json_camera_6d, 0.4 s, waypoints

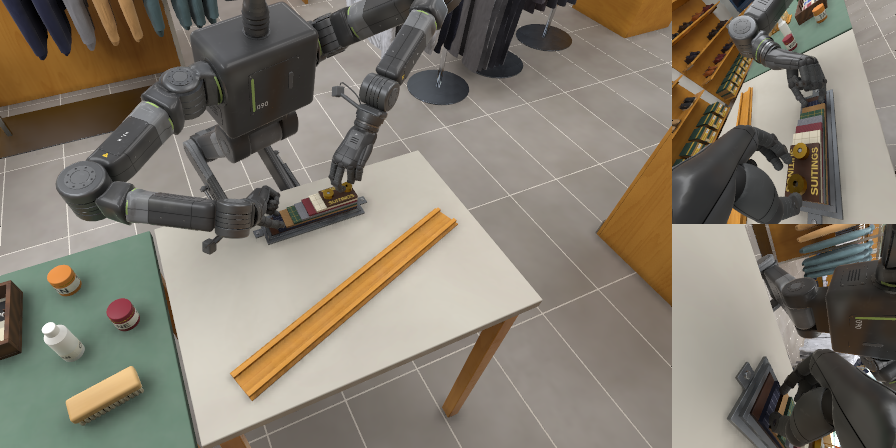R -144 -13 1111, 57 32 76, -40 -70 59, 12, tips 14 28 124, 15 67 125, 6 43 73, -10 41 65, -21 40 59. L 25 -110 1107, 0 64 77, 58 -63 52, 36, tips 16 -21 124, 24 -72 125, 6 -72 125, -10 -40 66, -21 -39 60. Base. Camera 872, 0 -65 -76
{"right": {"position": [-0.144, -0.013, 1.111], "rotation": [-0.717, 0.640, 0.276, -0.396, -0.701, 0.593], "gripper": 0.012, "thumb": [0.014, 0.028, 0.124], "index": [0.015, 0.067, 0.125], "middle": [0.006, 0.043, 0.073], "ring": [-0.010, 0.041, 0.065], "little": [-0.021, 0.040, 0.059]}, "left": {"position": [0.025, -0.110, 1.107], "rotation": [-0.815, -0.442, 0.375, 0.580, -0.625, 0.522], "gripper": 0.036, "thumb": [0.016, -0.021, 0.124], "index": [0.024, -0.072, 0.125], "middle": [0.006, -0.072, 0.125], "ring": [-0.010, -0.040, 0.066], "little": [-0.021, -0.039, 0.060]}, "base": [0.000, 0.000, 0.000]}

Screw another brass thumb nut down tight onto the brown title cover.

{"right": {"position": [-0.145, -0.010, 1.114], "rotation": [-0.721, 0.640, 0.268, -0.398, -0.698, 0.596], "gripper": 0.013, "thumb": [0.015, 0.027, 0.124], "index": [0.015, 0.066, 0.125], "middle": [0.006, 0.043, 0.072], "ring": [-0.010, 0.041, 0.064], "little": [-0.021, 0.040, 0.059]}, "left": {"position": [0.027, -0.110, 1.108], "rotation": [-0.903, -0.328, 0.278, 0.430, -0.693, 0.579], "gripper": 0.036, "thumb": [0.016, -0.021, 0.124], "index": [0.024, -0.072, 0.125], "middle": [0.007, -0.072, 0.125], "ring": [-0.010, -0.040, 0.066], "little": [-0.021, -0.039, 0.060]}, "base": [0.000, 0.000, 0.000]}
